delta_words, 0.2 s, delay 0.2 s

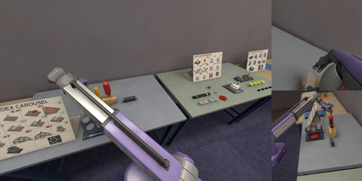R -392 450 500, -1 100 0, 10 0 100, 42, tips 15 15 122, 24 71 123, 6 73 123, -8 29 70, -17 31 61. Base. Camera 644, 0 67 74, 100 0 0

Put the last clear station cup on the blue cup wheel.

R right 44 down 1 near 94 cw 4 close 14t501507499i499494499m500499499r500500499l500501501
